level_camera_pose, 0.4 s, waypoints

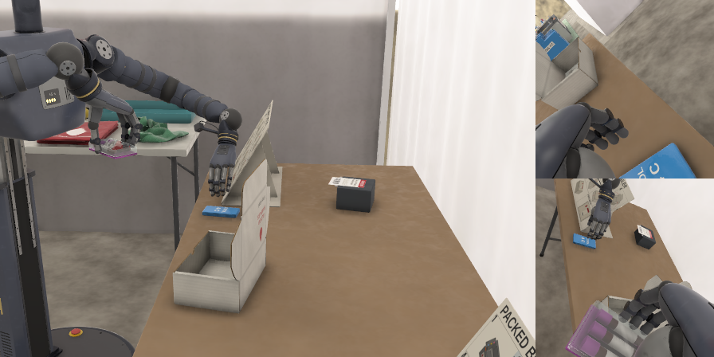R -341 374 1301, 0 100 0, 68 0 73, 53, tips 15 11 124, 21 79 125, 4 79 125, -13 79 121, -27 76 109. L -148 649 1777, 0 100 -3, 19 3 98, 69, tips 15 -5 125, 21 -89 125, 4 -89 126, -12 -90 122, -27 -88 110. Base. Camera 1516, 0 33 94, 100 -1 0
R415593575500600500568500573053t500500500i500500500m500500500r500500500l500500500 L463662694500600497519503598069t500500500i500500500m500500500r500500500l500500500 B500500500

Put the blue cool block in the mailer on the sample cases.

R415593575500600500568500573039t500518498i499490499m500494499r500498500 L463680694500600497520503598069l499496499
